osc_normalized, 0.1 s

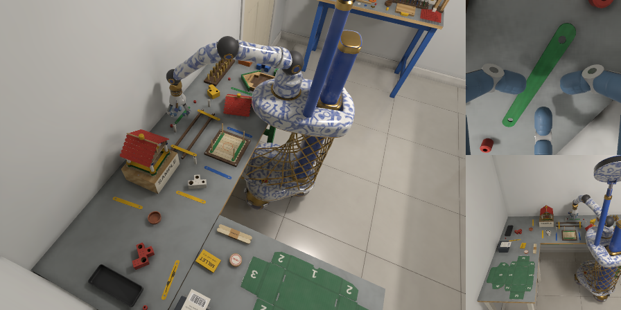R 614 141 19, 0 1 -100, 96 -27 0, 35, tips 0 -26 132, 22 13 132, -22 13 133. Base. Camera 140 1222 1183, 9 -59 -80, -98 -19 3

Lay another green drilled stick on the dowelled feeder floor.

[-0.002, -0.004, -0.033, 0.000, 0.000, 0.000, 0.49, 0.000, 0.000, 0.000, 0.000, 0.000, 0.000, 0.000, 0.000, 0.000, 0.000, 0.000, 0.000]
